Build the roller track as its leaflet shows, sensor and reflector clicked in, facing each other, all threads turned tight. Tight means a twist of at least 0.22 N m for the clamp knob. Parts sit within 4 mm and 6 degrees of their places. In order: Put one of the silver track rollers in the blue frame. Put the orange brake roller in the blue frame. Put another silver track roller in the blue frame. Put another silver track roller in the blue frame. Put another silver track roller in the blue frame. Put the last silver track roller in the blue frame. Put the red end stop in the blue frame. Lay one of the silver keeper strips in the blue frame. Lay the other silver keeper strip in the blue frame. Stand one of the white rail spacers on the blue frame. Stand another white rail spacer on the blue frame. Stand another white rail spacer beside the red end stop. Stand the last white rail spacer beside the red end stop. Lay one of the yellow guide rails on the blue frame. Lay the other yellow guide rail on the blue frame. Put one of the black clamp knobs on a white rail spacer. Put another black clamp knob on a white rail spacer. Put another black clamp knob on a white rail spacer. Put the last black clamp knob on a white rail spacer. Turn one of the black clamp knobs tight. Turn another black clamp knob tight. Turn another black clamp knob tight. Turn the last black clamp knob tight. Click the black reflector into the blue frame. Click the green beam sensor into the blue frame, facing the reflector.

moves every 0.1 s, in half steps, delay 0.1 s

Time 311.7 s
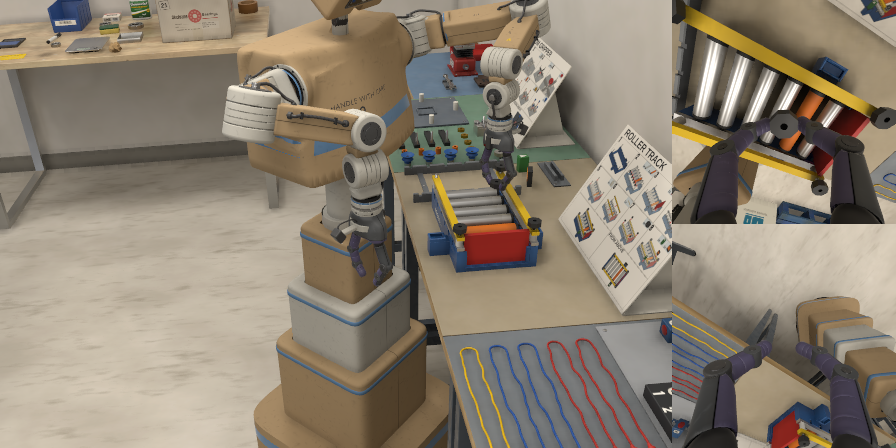C530 R508696548500600500437500577027t500478646i500521647e460604539 L589703654501600500553499416025t500521645i500480646e614611697

L393498494501494502500e460482419
L409498496500494503500e464496434
L436498497500494503500
L462498500
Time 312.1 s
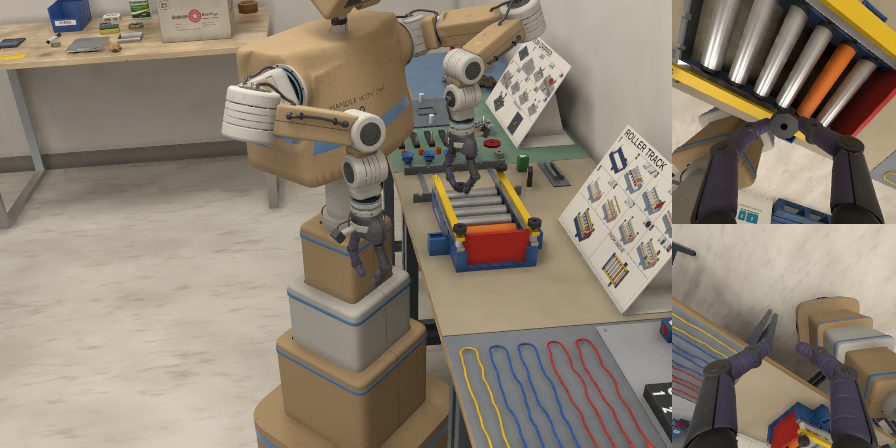C530 R508696548500600500437500577027t500478646i500521647e460604538 L567703652501600500558499418025t500521645i500480646e606607679

L483498504
L495498504
hold
hold
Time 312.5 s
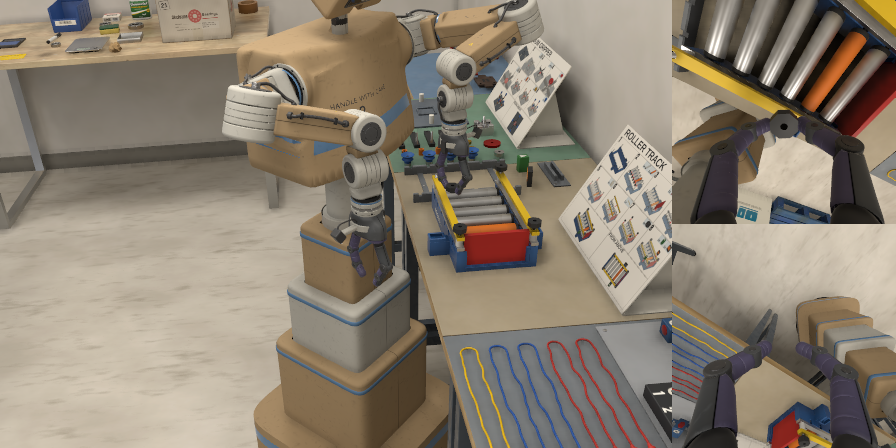C530 R508696548500600500437500577027t500478646i500521647e460604539 L564703652500600500558500419025t500521645i500480646e604608675

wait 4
L501498504
hold
hold
hold
B500500503
B500500513
